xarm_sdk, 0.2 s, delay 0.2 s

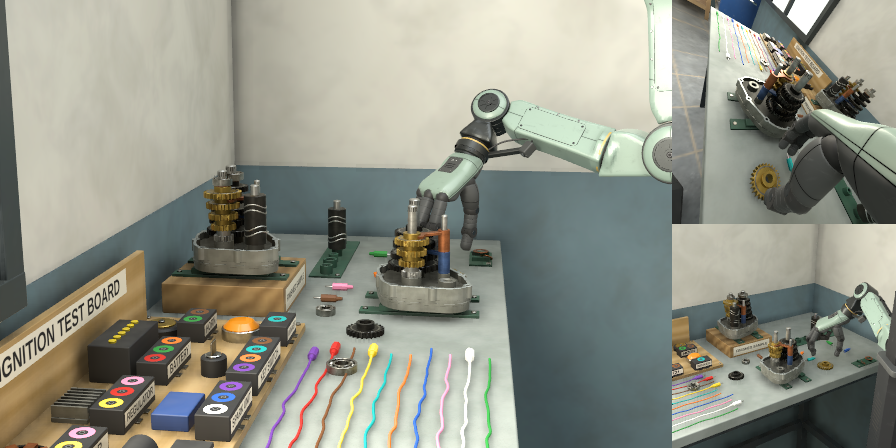R 386 134 67, 0 1 -100, 27 96 2, 67, tips 19 13 148, 31 99 150, 8 99 150, -13 49 79. Base. Camera -427 1607 457, 57 -79 -21, -81 -59 0
arm.set_servo_cartesian([386.1, 133.8, 67.0, 179.1, 0.0, 164.6])
arm.set_gripper_position(492)
arm.move_thumb(19.4, 13.3, 148.5)
arm.move_index(30.7, 99.1, 150.0)
arm.move_middle(8.4, 98.9, 149.7)
arm.move_ring(-13.3, 48.5, 79.4)
base.move(0.0, 0.0, 0.0)

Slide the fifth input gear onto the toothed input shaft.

arm.set_servo_cartesian([386.2, 130.3, 53.8, 179.8, 0.1, 165.8])
arm.set_gripper_position(493)
arm.move_thumb(19.5, 13.0, 148.5)
arm.move_index(30.7, 99.3, 150.0)
arm.move_middle(8.4, 99.5, 149.7)
arm.move_ring(-13.3, 48.7, 79.3)
base.move(-0.1, 0.0, 0.0)
